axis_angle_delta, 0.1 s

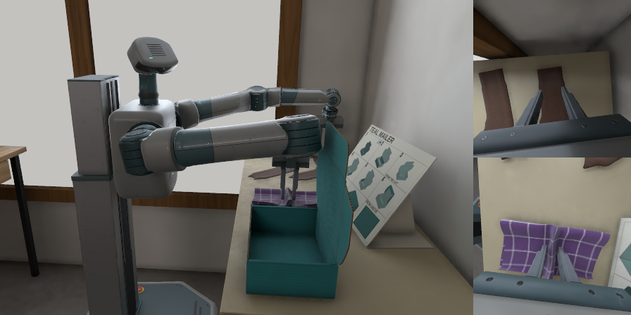R 539 -1 814, 0 0 -100, 99 -14 0, 28. L 797 446 869, 1 20 -98, 100 -4 0, 49. Base. Camera 289 -1178 1324, 5 95 -29, 100 -5 1

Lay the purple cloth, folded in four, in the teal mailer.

right position: 0.0 -0.1 -0.6; rotation: -0.25 0.24 -0.94 0.3; gripper: 2.3
left position: 0.1 0.0 0.0
base: 0.0 0.0 0.0
